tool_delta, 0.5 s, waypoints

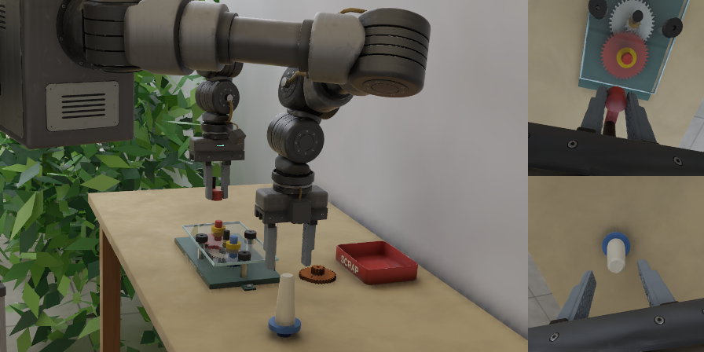R 64 491 1285, 0 100 0, 94 0 35, 54. L -78 506 1708, 3 100 -9, -94 0 -35, 24. Base. Camera 627, 1 26 97, 100 -5 0

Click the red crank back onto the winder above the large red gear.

R500500500500500500500 L544508504499489500476 B500500500
